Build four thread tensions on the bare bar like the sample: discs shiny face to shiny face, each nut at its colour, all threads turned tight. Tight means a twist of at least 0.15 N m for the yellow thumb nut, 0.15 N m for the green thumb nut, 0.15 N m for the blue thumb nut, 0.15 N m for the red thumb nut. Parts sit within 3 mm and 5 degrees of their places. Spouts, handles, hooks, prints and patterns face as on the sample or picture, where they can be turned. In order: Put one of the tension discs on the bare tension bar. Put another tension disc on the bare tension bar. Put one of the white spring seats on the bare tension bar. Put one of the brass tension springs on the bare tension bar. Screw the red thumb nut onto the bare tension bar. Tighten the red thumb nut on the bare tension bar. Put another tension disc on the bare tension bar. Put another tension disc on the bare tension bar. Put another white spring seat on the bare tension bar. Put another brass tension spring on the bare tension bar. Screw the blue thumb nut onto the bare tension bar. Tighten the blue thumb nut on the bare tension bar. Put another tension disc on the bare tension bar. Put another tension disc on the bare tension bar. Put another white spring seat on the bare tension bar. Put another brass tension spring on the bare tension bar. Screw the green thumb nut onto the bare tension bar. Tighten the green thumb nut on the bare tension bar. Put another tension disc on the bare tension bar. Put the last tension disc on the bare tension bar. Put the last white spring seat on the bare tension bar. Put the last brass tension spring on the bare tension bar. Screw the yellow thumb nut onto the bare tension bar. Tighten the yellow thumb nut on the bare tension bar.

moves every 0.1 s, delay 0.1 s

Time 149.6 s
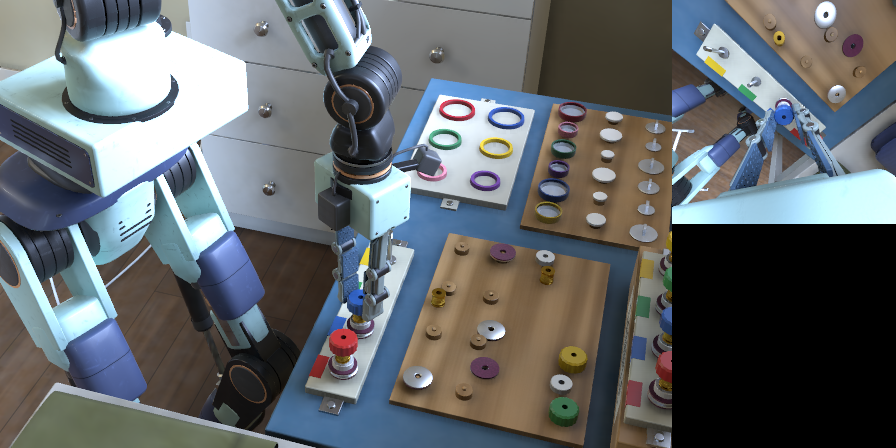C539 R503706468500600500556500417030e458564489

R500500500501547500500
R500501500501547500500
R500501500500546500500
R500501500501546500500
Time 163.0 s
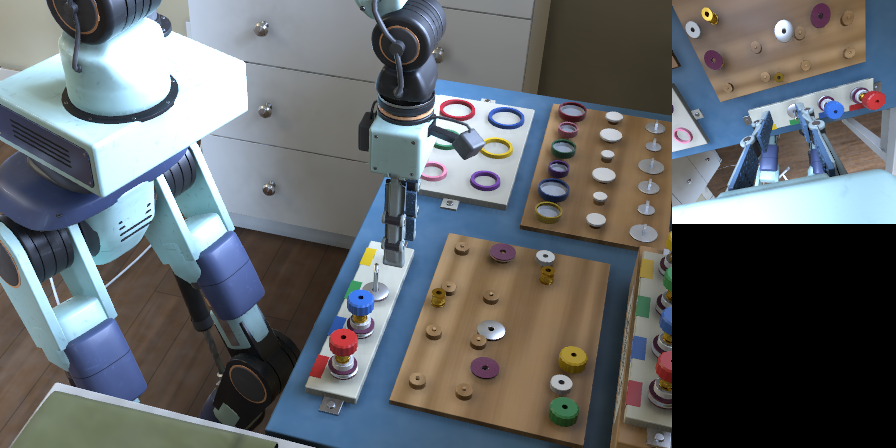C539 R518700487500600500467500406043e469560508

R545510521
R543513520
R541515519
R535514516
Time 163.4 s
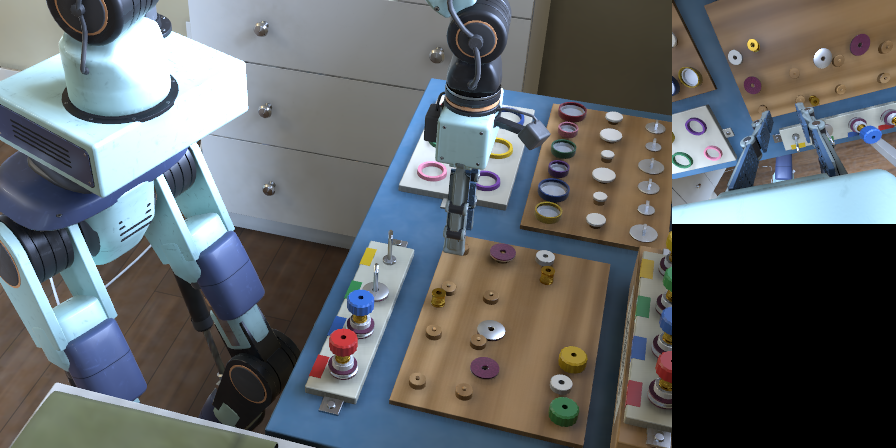C539 R538704496499600500467500406043e482568510

R528512513
R519509509
R512505505
R506502502
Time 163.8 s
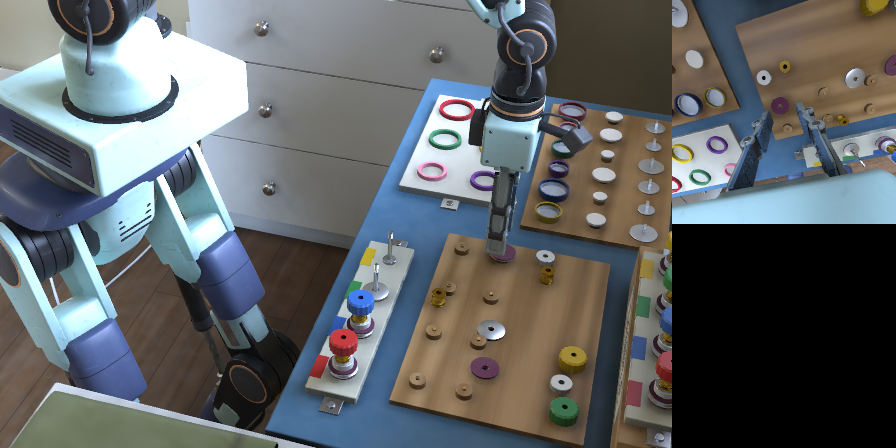C539 R551710501499600500467499406043e492576512

R502501501
hold
R500500500
hold
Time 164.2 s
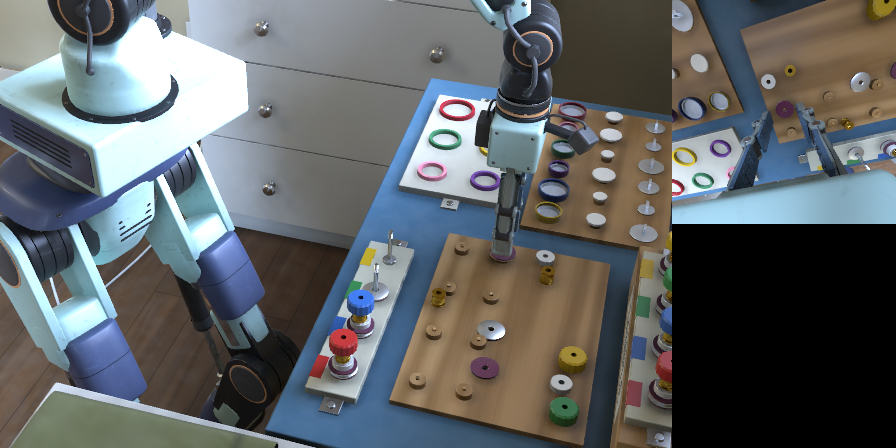C539 R553710502500600500467500406043e493577512

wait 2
R499502499
R499505499
R499508499
R500510500
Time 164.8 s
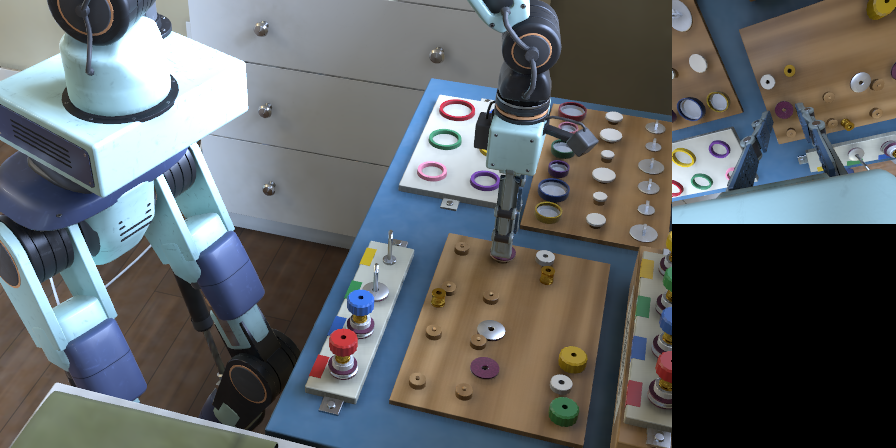C539 R552711501500600500467500406043e493577512

R500509500
R500507500
R500504500
R500502500
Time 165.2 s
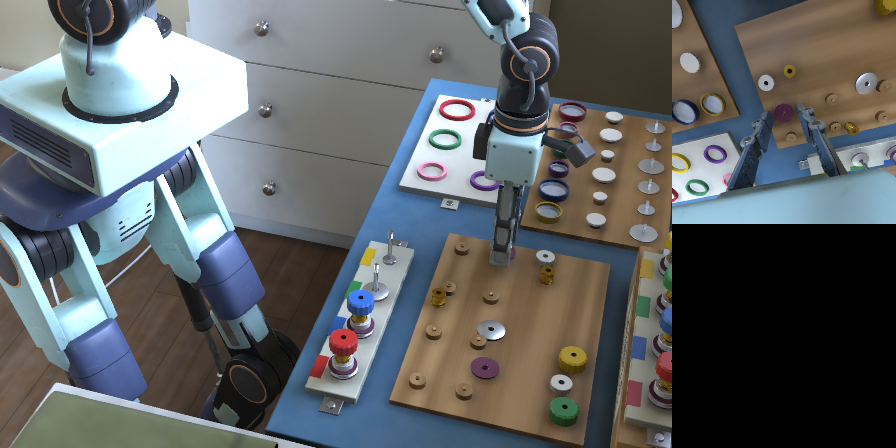C539 R552715501500600500467500406043e495579512

R500501500
R500501500500500500478
R500500500
hold
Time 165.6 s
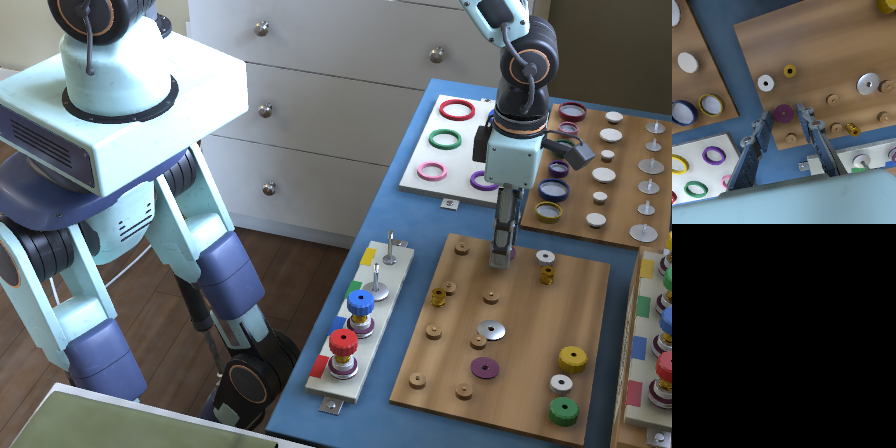C539 R552716501500600500467500406043e495580512

hold
hold
hold
hold
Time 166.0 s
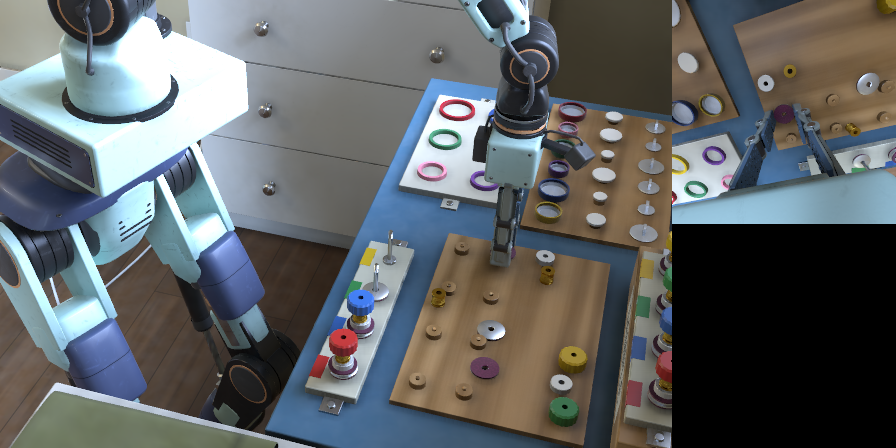C539 R552715501500600500467500406033e495580512

hold
R500495500
R499488500
R496478499
R491472496
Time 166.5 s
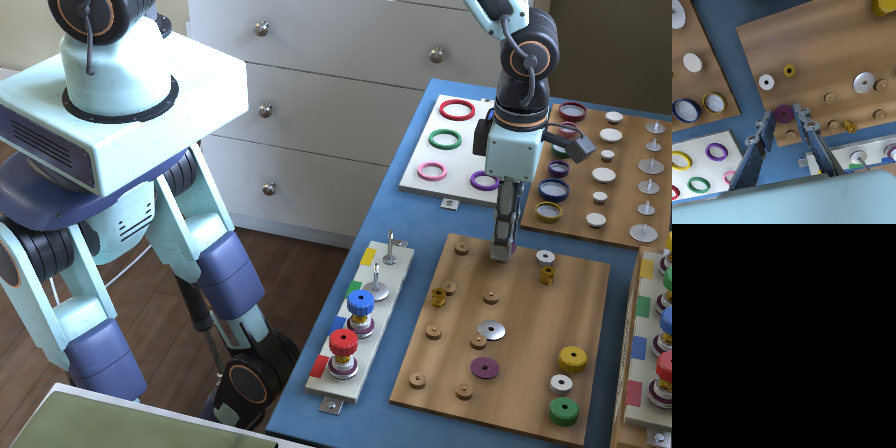C539 R552712501500600500467500406033e494578512

R477474490
R463480484
R455485480
R452490479
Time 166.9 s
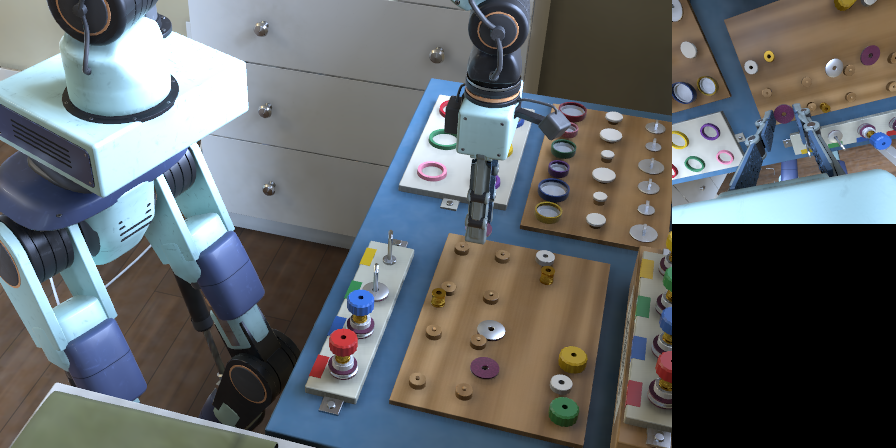C539 R540701496501600500467500406033e483568511

R452496479
R453500479
R458503481
R466505485
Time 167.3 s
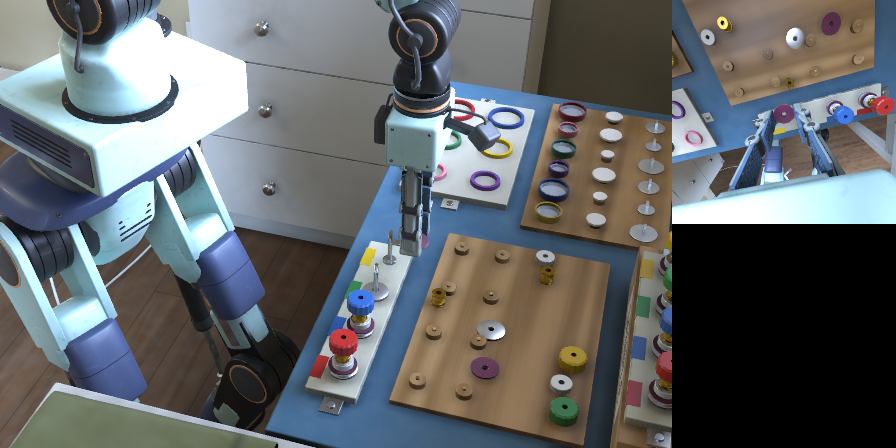C539 R519700488501600500467500406033e470561509

R476505489
R485504493
R493502497
hold
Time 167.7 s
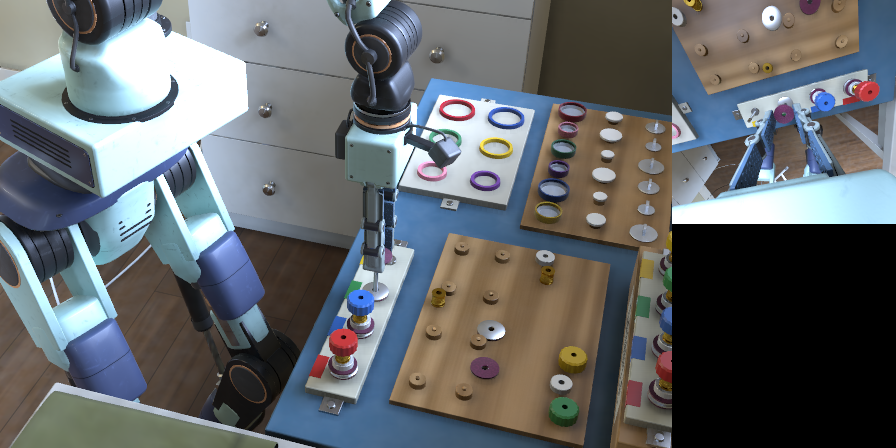C539 R509702484500600500467500406033e465559506

hold
R500500500
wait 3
R500501499
R499503499
R500503500
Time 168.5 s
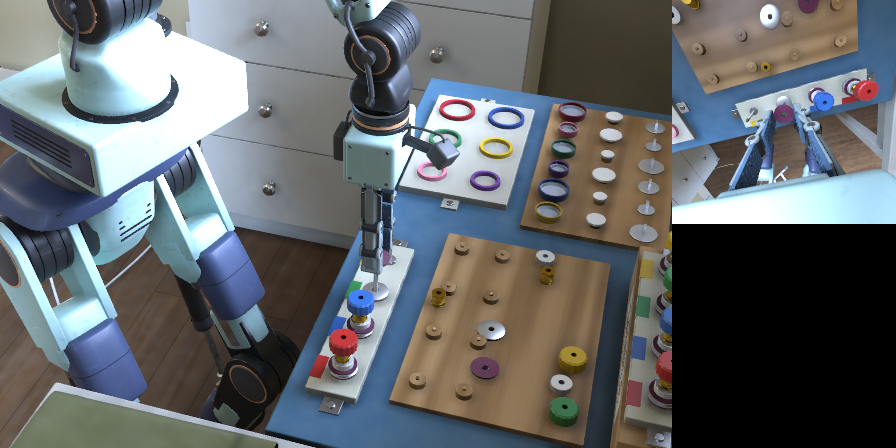C539 R509702484500600500467500406033e465559506

R500503500
R500504500
R500506500
R500509500
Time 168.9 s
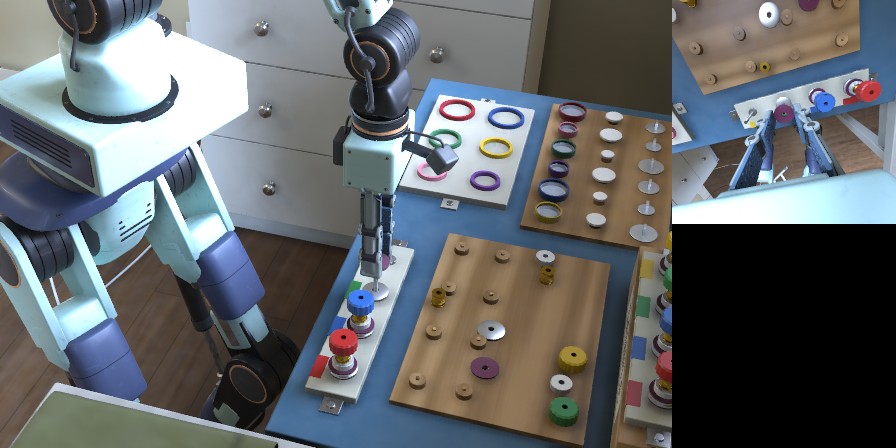C539 R509704484500600500467500406033e466560506

R500513500
R500517500
R500518500
R500515500
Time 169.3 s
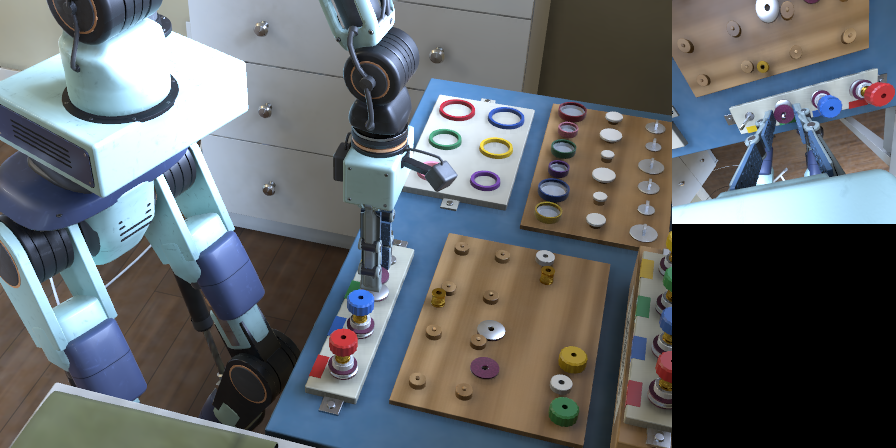C539 R509710484500600500467500406033e470562503

R500511500
hold
hold
hold
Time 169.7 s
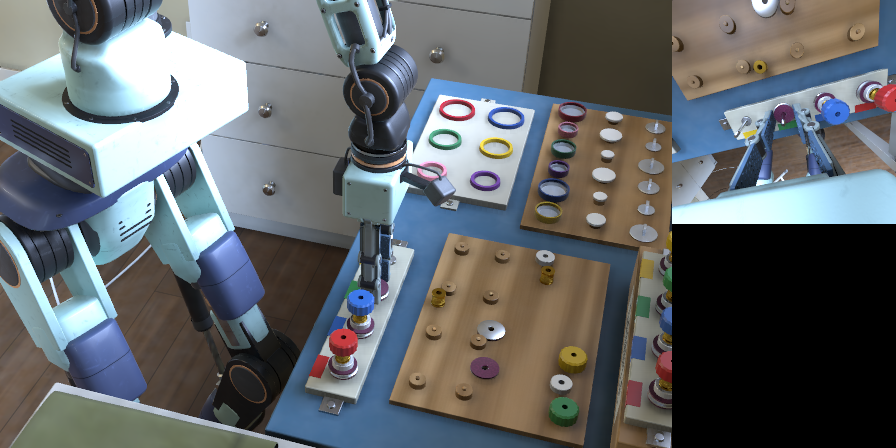C539 R509714484500600500467500406033e474565501

R500500500500500500510
R500500500500500500508
hold
hold
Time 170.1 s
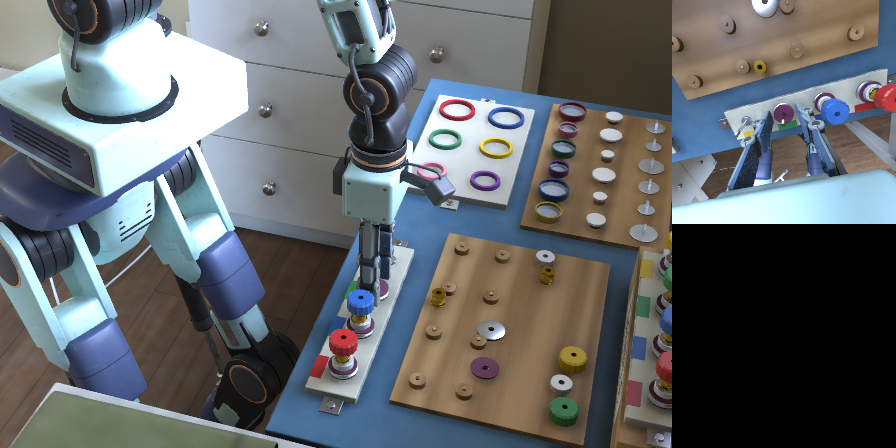C539 R509714484500600500467500406041e474565501

hold
hold
R501496500
R501490500
R501480500
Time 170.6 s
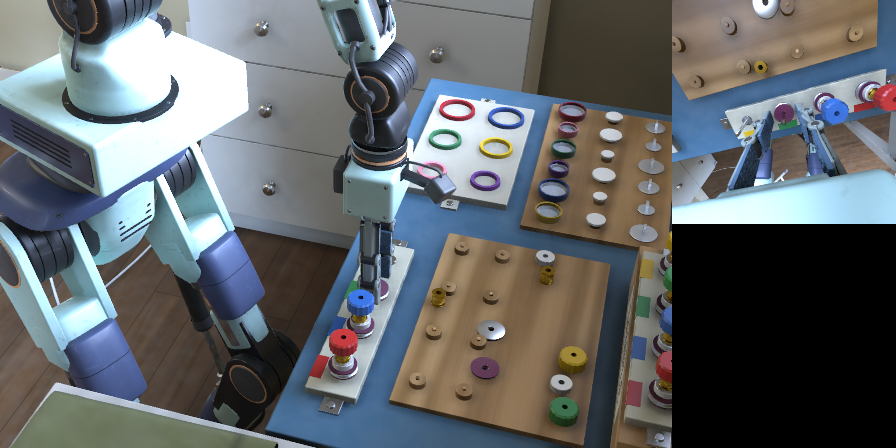C539 R509713484500600500467500406041e473565502

R504474500500500500493
R516474504500501500500
R529479509500503500500
R540489513500506501500
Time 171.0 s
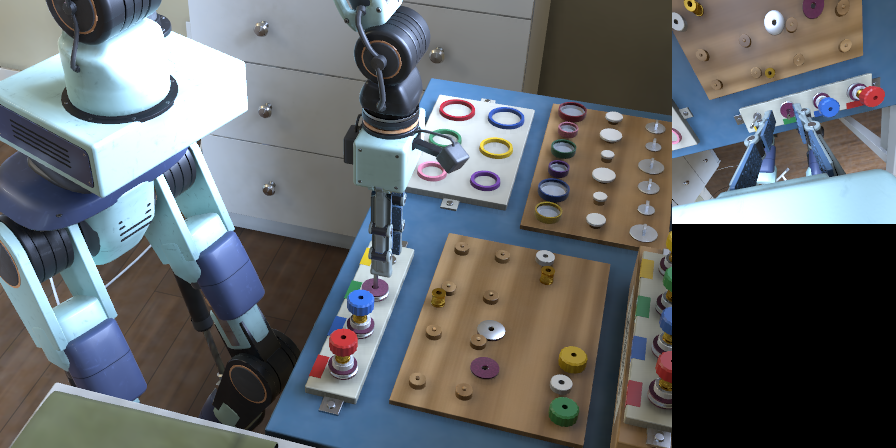C539 R514702485501600500466500406034e468560506

R544498514500509500500
R547503515500511500500
R546505516501512500500
R546508516501513499500
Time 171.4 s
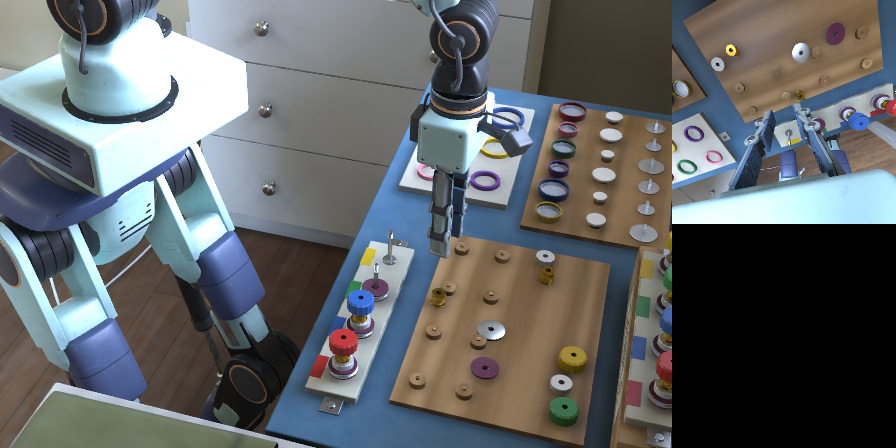C539 R534701491499600500453500412034e477565510

R545511515500514499500
R544513515500514499500
R543514514500513499500
R537512512500512499500
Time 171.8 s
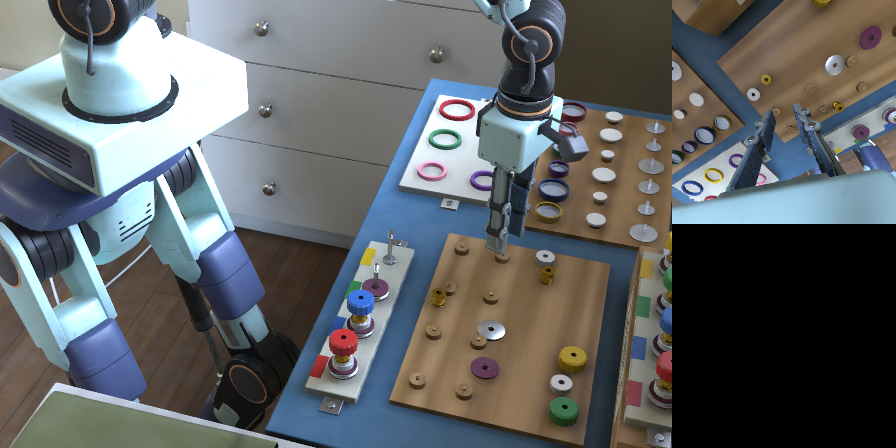C539 R554706497499600500435500424034e491575513

R530510510500512499500
R521507507500510499500
R513504504500508499500
R506502502
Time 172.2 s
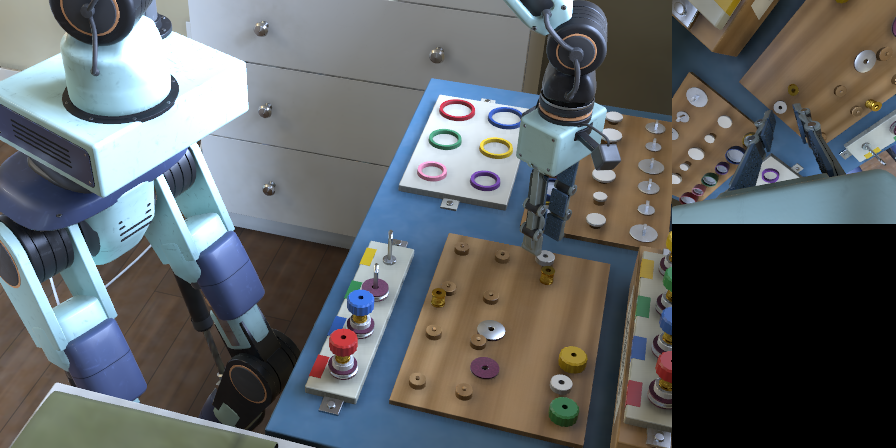C539 R566710500500600500424500436034e500584516

R502501500
hold
R500500500500500500500
R500499500
hold
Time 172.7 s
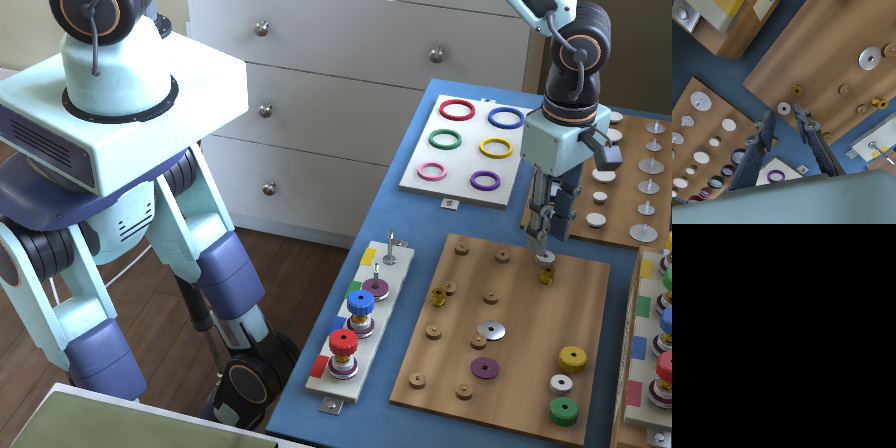C539 R567711501500600500422500437034e501585517

hold
hold
R500504499
R500509499
R500512499
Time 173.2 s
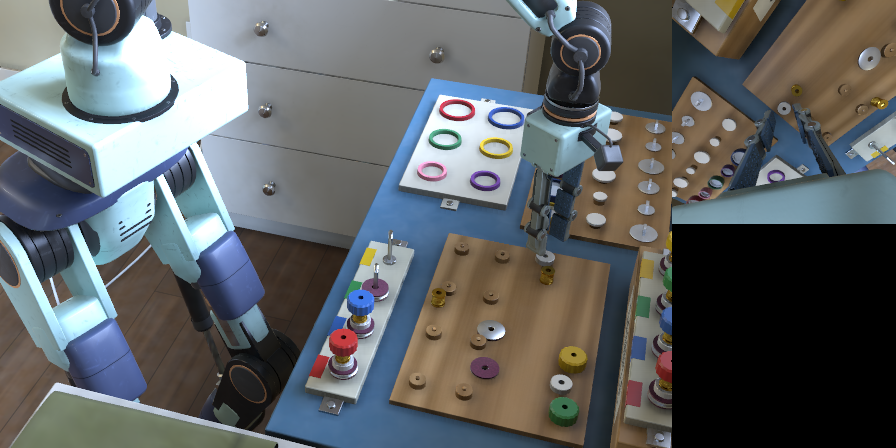C539 R567711500500600500422500437034e501585517

R500513500
R500511500
R500508500
R500504500
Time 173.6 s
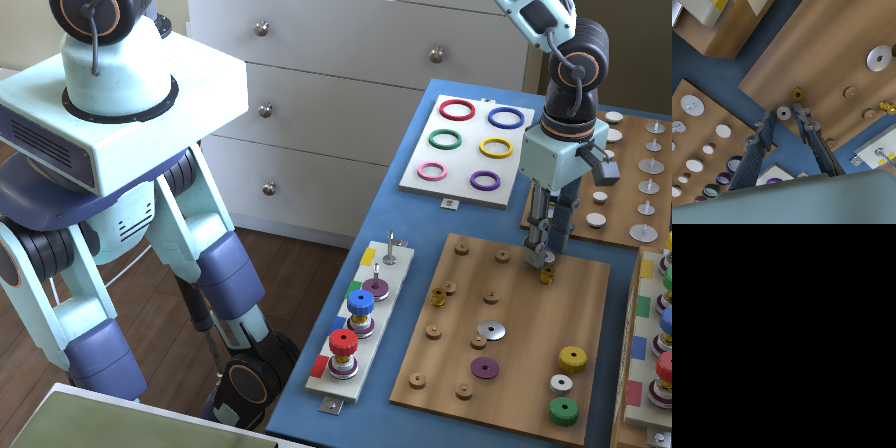C539 R567716500500600500422500437034e503588516

hold
R500500500
R500500500500500500478
hold
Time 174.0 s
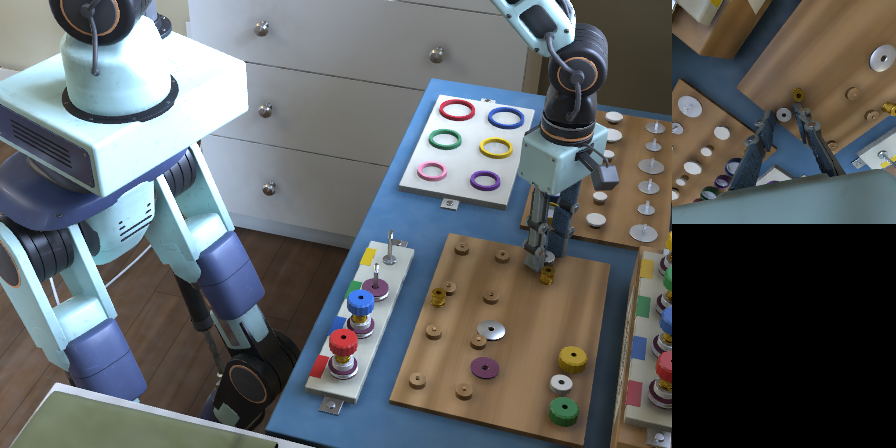C539 R567717500500600500422500437034e503589516

hold
hold
hold
hold
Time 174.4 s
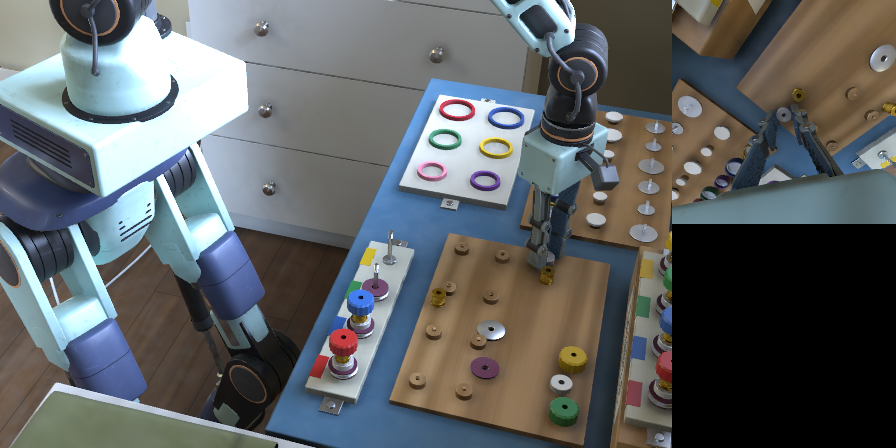C539 R567717500500600500422500437024e503589516

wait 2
R500494500
R499487500
R495478499500499500500
R489473496500497500500
